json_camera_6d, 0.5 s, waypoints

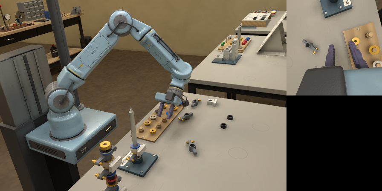R 102 85 1100, -31 94 -14, -81 -18 55, 34. Base. Camera 666, -9 -90 -43
{"arm": {"position": [0.102, 0.085, 1.100], "rotation": [-0.493, -0.288, -0.821, -0.812, -0.184, 0.553], "gripper": 0.034}, "base": [0.000, 0.000, 0.000]}

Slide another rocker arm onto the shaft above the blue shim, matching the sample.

{"arm": {"position": [0.231, 0.042, 1.245], "rotation": [-0.559, -0.288, -0.777, -0.748, -0.229, 0.623], "gripper": 0.034}, "base": [0.000, 0.000, 0.000]}
